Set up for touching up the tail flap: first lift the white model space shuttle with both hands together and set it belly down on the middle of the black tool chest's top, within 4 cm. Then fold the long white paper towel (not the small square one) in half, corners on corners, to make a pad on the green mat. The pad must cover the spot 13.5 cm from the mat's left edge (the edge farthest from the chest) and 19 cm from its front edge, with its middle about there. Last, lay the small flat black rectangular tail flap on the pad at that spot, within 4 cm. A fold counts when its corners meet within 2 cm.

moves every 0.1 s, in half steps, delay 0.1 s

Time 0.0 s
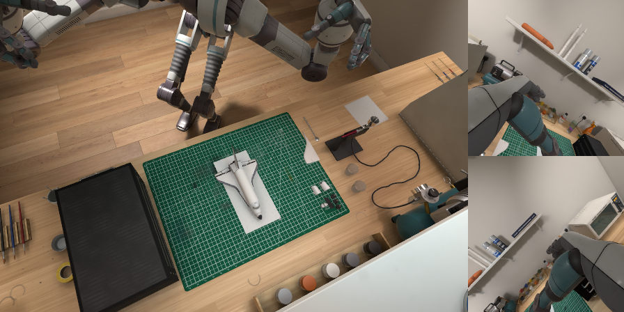C564 R407605372594524476475500403119t521486652i530630654m506630655e314690450 L574626395436536432430510571119t521513652i530370654m506370654e608721473

hold
R503500498503500498500t500503501i500497501m500496500 L498502497498500497500t500497501i500503501m500504500
R510502494508502493500t500507501i500493501m500493500 L494508490497502490500t500493501i500507501m500507500
R519504489513502486500t500510501i500490501m500490500 L487514478494504482500t500490501i500510501m500510500
R529506483520504479500t500511500i500490500m500489500 L482520469492506474500t500489500i500510500m500511500
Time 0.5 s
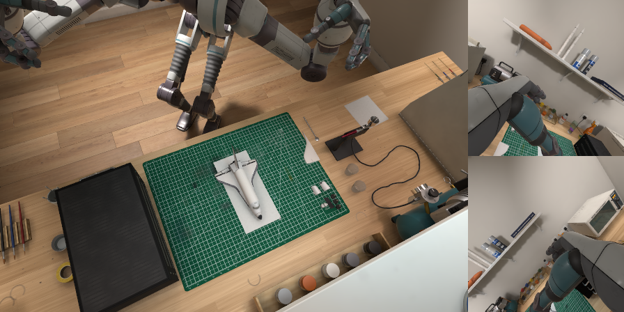C564 R409605371595522476475505403112t521492653i530624655m506625654e314690450 L574627393437537432431514571112t522508653i530376655m506375654e607722473

R535506480525504476500t500510500i500490500m500489500 L478524462491508468500t500490500i500510500m500511500
R539506480529502474500t500510500i500490500m500489500 L476528458490510467500t500490500i500510500m500511500
R539506480529500474500t500510500i500490500m500490500 L476528458489512465500t500490500i500510500m500510500
R541508479529500474500t500511500i500490500m500490500 L476528458489512465500t500489500i500510500m500511500
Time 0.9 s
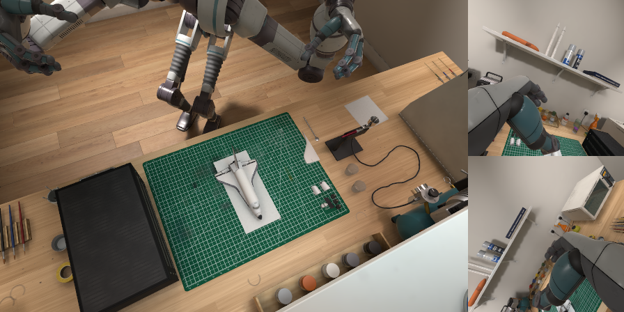C564 R416605367597509478476526407085t522505653i530610655m506611654e318690444 L569632385442547433441533574085t522495653i530390655m506389654e605724473

R541510479529500474500t500511500i500490500m500489500 L476530458490512467500t500489500i500510500m500511500
R539510480529498474500t500511500i500489500m500489500 L476530458492512466500t500501500i500499500m500501500
R539510480529500474500t500510500i500489500m500489500 L476528458492514466500t500493500i500505500m500502500
R541510479530502476500t500509500i500489500m500489500 L476528458492514466500t500501500i500502500m500502500
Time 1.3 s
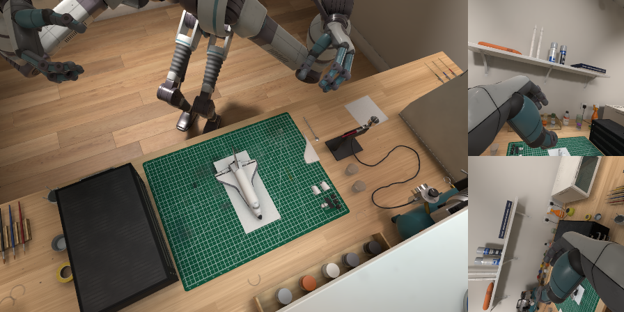C564 R424607363598495479484549414058t521518653i530597655m506597655e325692438 L565638377450556435458550576069t522487653i530397655m506398654e604726474

R542510480534504478500t500509500i500494500m500495500 L477530460492516466500t500496500i500504500m500505500
R540510481535506480500t500507500i500495500m500495500 L478530462493516467500i500502500m500501500
R541512483533506481500t500503500m500497500e535498468 L478530462494516466500t500487499i500509499m500503499
R540514481533506481500t500499500m500499500 L477530460494516466500t500499500i500502500m500502500
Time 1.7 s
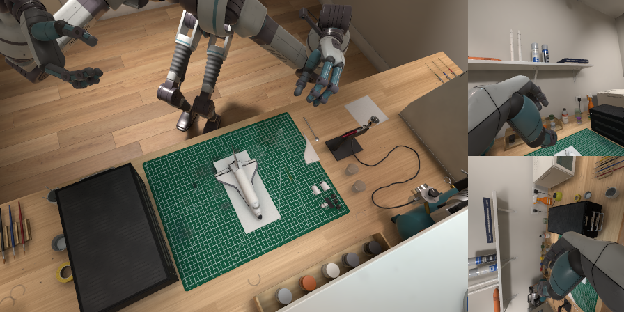C564 R432608359595485473491569429039t521528653i530588655m506588655e331692432 L560644369457564437481562576061t522483653i530402655m506401655e604726474

R542516480532504479500t500504499i500496499m500498499 L477532460494518466500t500501500i500501500m500501500
R541518483532504479500t500501500i500499500m500499500 L478532462495518468500t500503500i500498500m500501500
R542522485533502476500t500502500i500498500m500499500 L477532465497518467500i500499500
R542522485533502476500t500505499i500497499m500498500 L477530465497518467500
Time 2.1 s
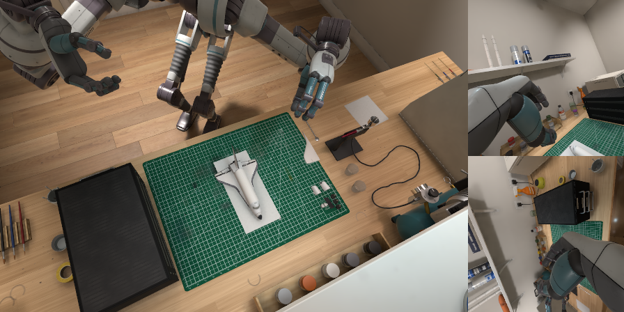C564 R441612355592478466500584446036t522530653i530585655m506586654e338694426 L556651361466572439506566575056t522481653i530405655m506403654e607722473

R541522483532502479500t500500501i500501500m499500500 L478532462499520466500
R540522486533504485500t500499500m500501500 L478532462500520468500
R540524486537506488500m500501500 L477536460500520468500
R542524489538506490500t500499500e509474483 L474542455500522468500
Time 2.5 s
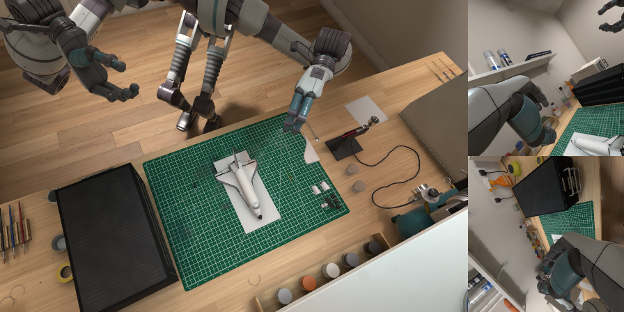C564 R449616351587475459512594467035t521530653i530586655m506586654e346696422 L551658353476578443532562572056t522480653i530404655m506404654e611716470

R540526489537508488500e500470488 L469552446501522469500
R538526490536508486500e499474491 L466560441503522468500
R541530490535508484500e497478495 L465564439503522468500
R542530492534510483500e503486494 L465566439504522470500
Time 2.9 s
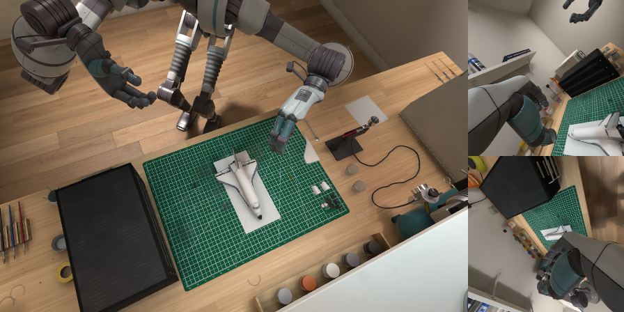C564 R457621349583478448520598492036t521530653i530586655m506587654e347692419 L545669342486583447556551565056t522480653i530404655m506404654e615707464

R541534495534510483500e508496493 L466568441504522470500
R541534495534508483500e506494494 L466568441504522470500
R541534495533508485500e503482494 L466568441505522469500
R540532498535508489500e495464491 L468568445506524471500
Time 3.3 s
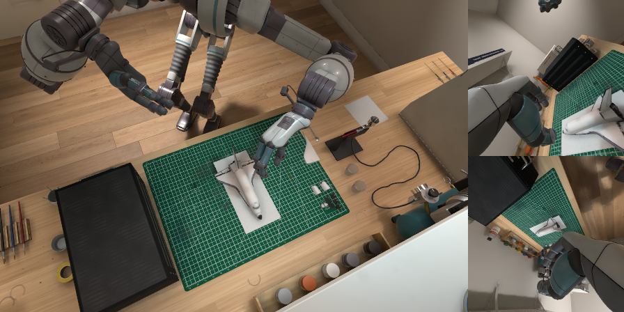C564 R465628347576482438533594513036t521530653i530586655m506587654e348690418 L539683330496587451575535556056t522480653i530404655m506404654e618694455

R539534500537508492500e498462489 L470566448507522473500
R537534500538508494500e505466488 L472564452507522473500
R539536500537510492500e503464489 L476552458506518478500
R539538503536512491500e506474490 L483538471505514485500
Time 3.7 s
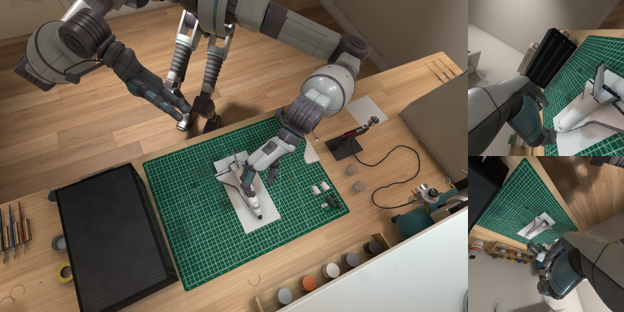C564 R473636346571495430540585534036t521530653i530586655m506587654e349683416 L533696320507589455588516544056t522480653i530404655m506404654e619677443

R538538506535514489500 L491520484502506492500
R539538507533514490500 L497506495
R539540507534516492500 L500502500500500500500
R539540507534514492500 L500500500
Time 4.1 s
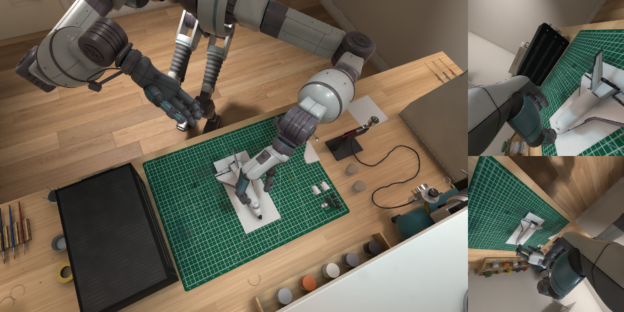C564 R481645347564508423550571549036t521530653i530586655m506587654e352681414 L531700317509589456591511541056t522480653i530404655m506404654e618669437

R537540508537514492500
R536540509536512495500
R535540512536514495500
R536542514536514495500
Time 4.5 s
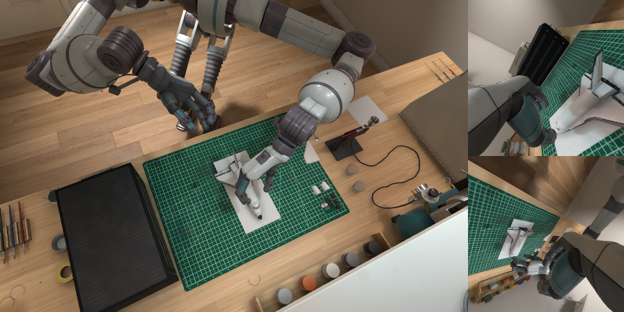C564 R488653348557525422559555560036t521530653i530586655m506587654e358683411 L531700317509589456591511541056t522480653i530404655m506404654e618669437

R534542515536516495500
R534540515535518496500
R533540518533520497500
R533540518533520497500
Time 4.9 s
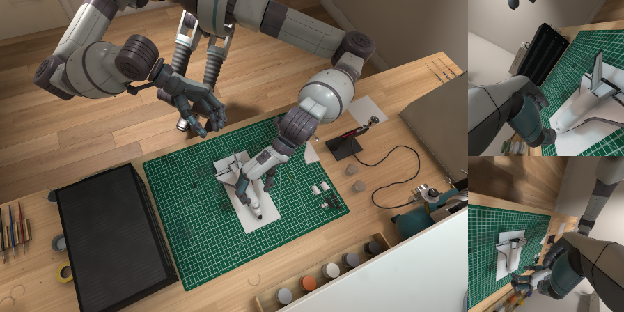C564 R495663352548543424568537564036t521530653i530586655m506587654e365685409 L531700317509589456591511541056t522480653i530404655m506404654e618669437

R532540519533520497500
R531542517536518498500
R529540518536518498500
R530540520534518499500
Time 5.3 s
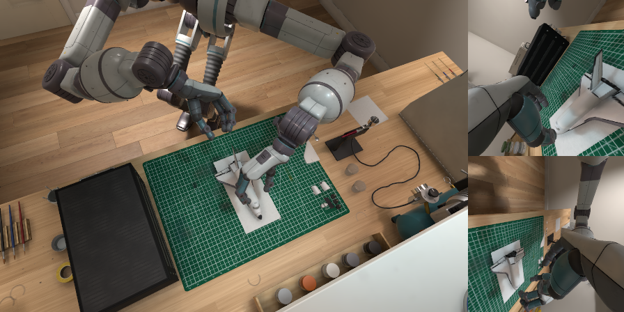C564 R501672355539561431577520561036t521530653i530586655m506587654e371687407 L531700317509589456591511541056t522480653i530404655m506404654e618669437

R530540520532520500500
R531540521532522500500e519496493
R528538521532522500500e507476492
R524536518529522502500e502472492
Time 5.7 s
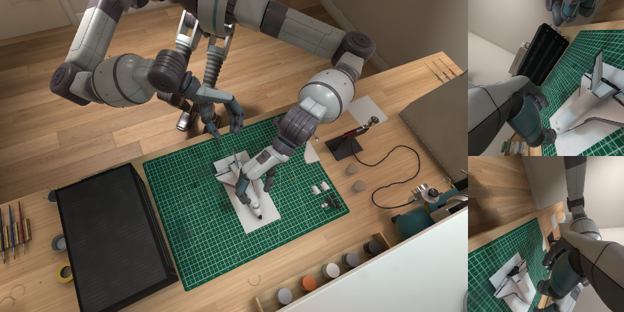C564 R506681360529576441586506551036t521530653i530586655m506587654e376689406 L531700317509589456591511541056t522480653i530404655m506404654e618669437

R520530514524518502500e508482493
R516524512517514502500e506486494
R510514506510508501500e501488497
R504504502504502500500e499492498
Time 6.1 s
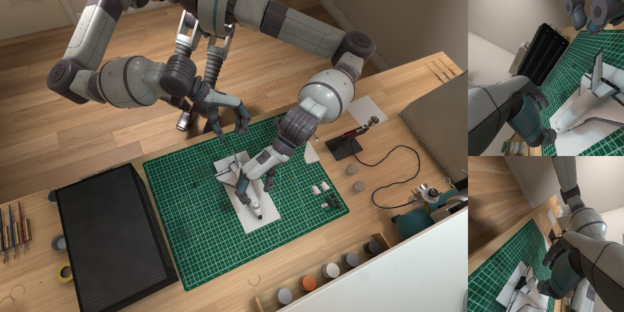C564 R510687363522584451591501541036t521530653i530586655m506587654e377684404 L531700317509589456591511541056t522480653i530404655m506404654e618669437

R501500502
hold
hold
hold
hold
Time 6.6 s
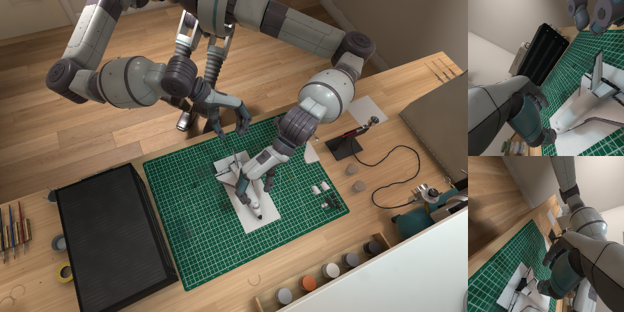C564 R510687363522585452591500541036t521530653i530586655m506587654e377683404 L531700317509589456591511541056t522480653i530404655m506404654e618669437

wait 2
R506510487t500503500i500497500m500497500e496484498 L497512502t500499500i500501500
R512522472t500505499i500497499m500499500e494466494 L494526506t500495500i500503500m500501500
R519536457t500501500i500498500e495452491 L492540509t500499500i500502500
R521544453t500501500i500499500m500499500e499450491 L492546509499502498500t500498500i500502500
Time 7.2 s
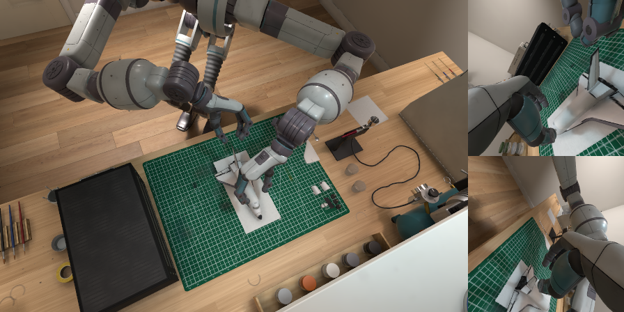C564 R512690360522585452591500541031t521533653i530583654m506585654e377680403 L530704317509590456591511541053t522478653i530406655m506404654e618669437

R519544461t500506499i500496499m500498499e500454493 L494544506t500501500i500500499m500501500
R513540474t500501500i501500500m500499500e500464496 L496538505500500500500i500499500
R505538485t500499500i500501500m500499500e495472499 L497532502i500499500
R501538490e496490500 L498534504
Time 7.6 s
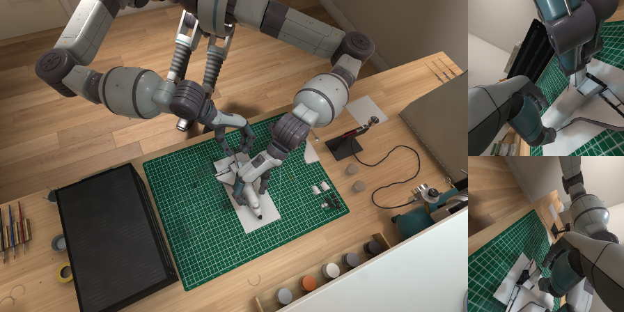C564 R515699353521585452591500541027t521535653i530582654m506584654e377671402 L529712319510589456591510540052t522478653i530406654m506405654e619670438

R500538496 L500532500
R502534499 L500528500
R500520500 L500514500
hold
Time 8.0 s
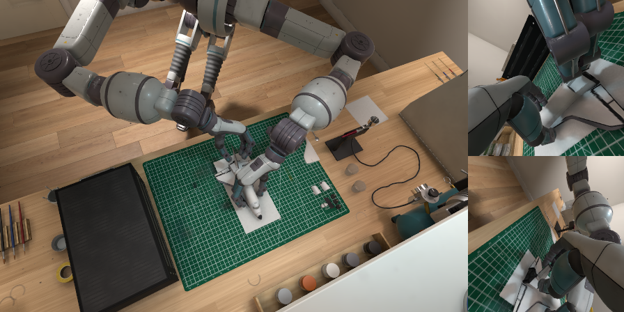C564 R516706352522585452591500541030t521533653i530583654m506583654e376671402 L529718319509589456591510541053t522478653i530405655m506405654e619671438

hold
L500500500
Rt500501500i500499500m500499500 Lt500499500i500502500m500501500
Rt500504500i500496500m500496500 L500504500t500496500i500504500m500504500
Rt500508500i500493500m500492500 L500508500t500493499i500504499m500502500
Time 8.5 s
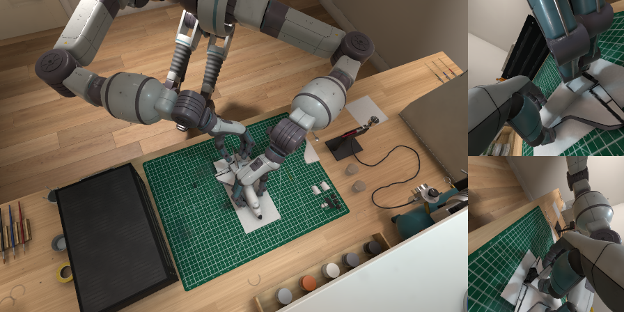C564 R515707352522585452591500541029t521534653i530583654m506583654e376672402 L529718319509589456591510540052t521478653i530406655m506406654e619671439

Rt500509500i500490500m500490500 L500500500t501483497i500510498m500504499
Rt501506499i500496499m500499500 Lt503474495i500515497m500507498
Rt501515495i500491497m500496498 Lm500507499
Rt502522492i500487495m500493497 Lt502484496i500513497m500507499
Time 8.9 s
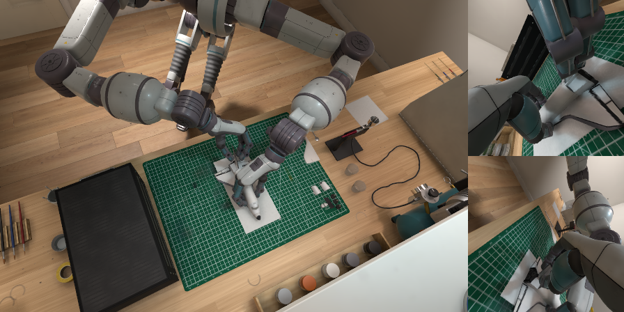C564 R515707352522585452591500541011t522543652i530574654m506575654e376672402 L529718319510589456591510540031t521465651i530414653m506412653e619671438

Lt502484496i500514497m500507499
Rt502512496m500496499 Lt502483495i500514497m500507498
Ri499490497 Lt500507501i500497501m500499501
Rt501509497 L502500499t500511501i500493501m500496501
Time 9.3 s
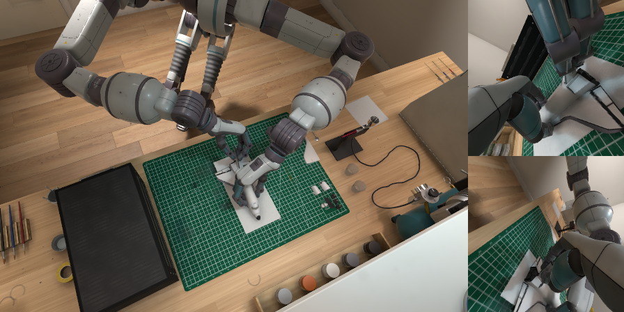C564 R515706352522585452591500541000t522552650i530570653m506568652e376672402 L529718319509589456591510540031t521465652i530415654m506413653e619671439

L502498499t500512501i500492501m500495501
Rt501508498i500492498 Lt500507501m500497501
Rt501506499i500493498m500500501 Lt500501500i500499500
Rt501505499i500494498 Lt500498500i500502500m500501500
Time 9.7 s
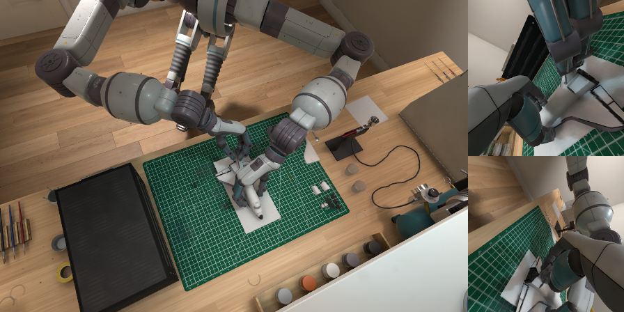C564 R515706352522585452591500541000t522551651i529569653m506569652e376672402 L529718319509589456591510540048t521477653i530408655m506409655e619671439

Rt501504499i500495499
Rt501501500i500497500m500501501 Lt500500501i499500500
Rt501504499i500495498m500500501 Lt500497500i500503500m500504500
Rt501505498m500499500 Lt500493500i500506500m500508500
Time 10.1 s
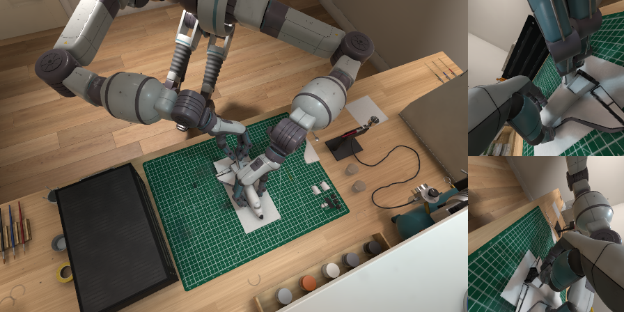C564 R515706352522585452591500541000t522549652i530569654m506569653e376672402 L529718319509589456591510540046t521475653i530409655m506410655e619671439

Rt501507498i500494498 Lt500490500i500509500m500510500
Lt500489500i500510500m500511500
Lt500502500i500511500m500500499
Rm500499500 Lt501496498i500501499m500502498
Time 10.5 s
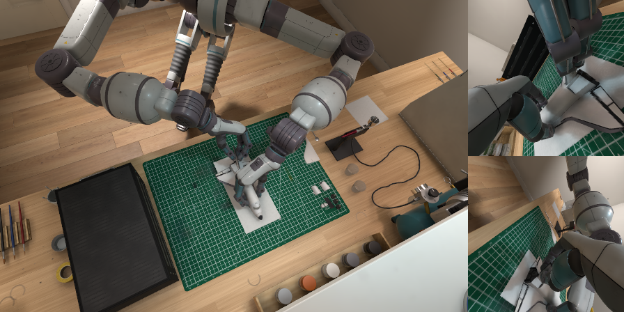C564 R515706352522585452591500541000t522550652i530569654m506568653e376672402 L529718319509589456591510540032t521470654i530418655m506418656e619671439

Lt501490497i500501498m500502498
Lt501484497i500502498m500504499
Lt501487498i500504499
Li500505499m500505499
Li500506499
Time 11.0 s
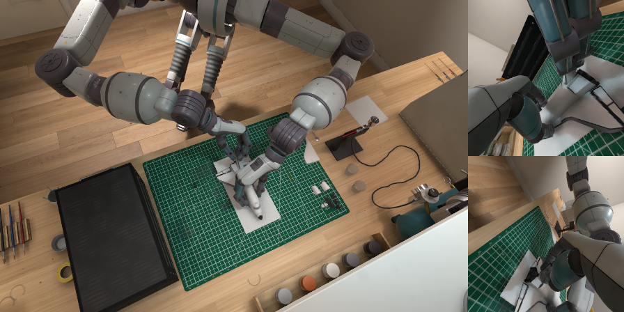C564 R515706352522585452591500541000t522550652i530569654m506568653e376672402 L529718319509589456591510540031t521469653i530418654m506417655e619671439

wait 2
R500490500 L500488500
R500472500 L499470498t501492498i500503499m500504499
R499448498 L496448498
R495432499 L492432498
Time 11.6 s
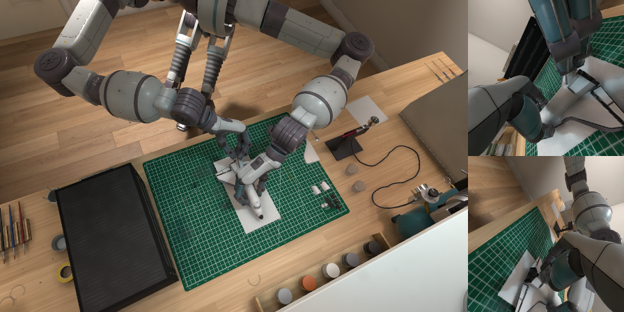C564 R515703352522585452591500541000t522550652i530569654m506568653e376671402 L529714318509589456591510540032t521470653i530418654m506418655e619671438

R487424494 L485424495t500490498
R480424489 L478424490t501489498i500505499
R464426482t502507498i500493498m500499500 L466424481t501488498m500504499
R447422473 L449422472
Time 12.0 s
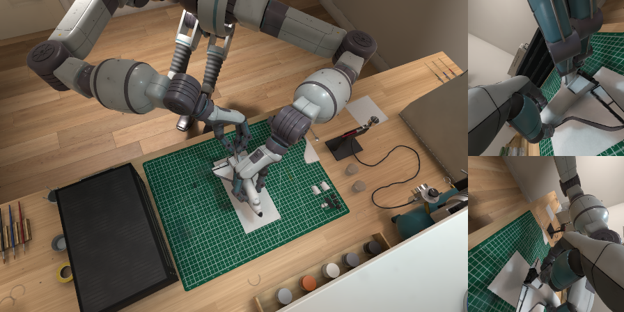C564 R512688350522585452591500541000t522550652i530569654m506568653e376663401 L526699317509589456591510540031t521469653i530418654m506418655e618666435

R433420465 L434418466m500505498
R428420463 L426420464i499506498
R425422463 L425420463
R425424463 L425422463e451402440
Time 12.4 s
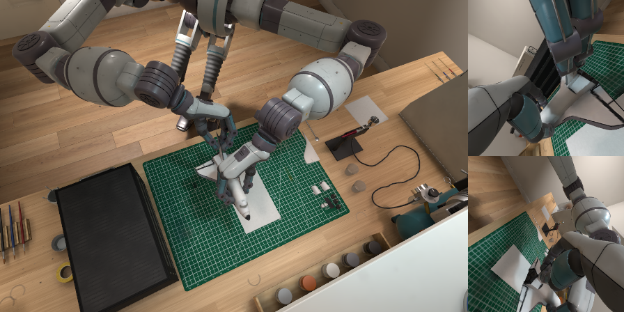C564 R499672344522585452591500541000t522550652i530568654m506568654e370657403 L513683311509590456591510540031t522469653i530418654m505418654e613647423

R421428460 L421426460
R418436458 L418436458
R411446454 L411446454
R406458453 L406458453
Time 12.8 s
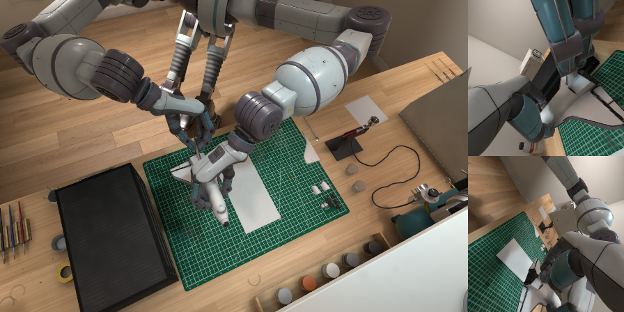C564 R483657335522585452591500541000t522550652i530568654m506568654e363651405 L496669302509590457591510540030t522469653i529418654m505418654e601627411

R402472451t502508497i499493497 L402470451
R399484450 L401484449
R399494450 L400494447t499488497i500505499
R398500448 L398500448
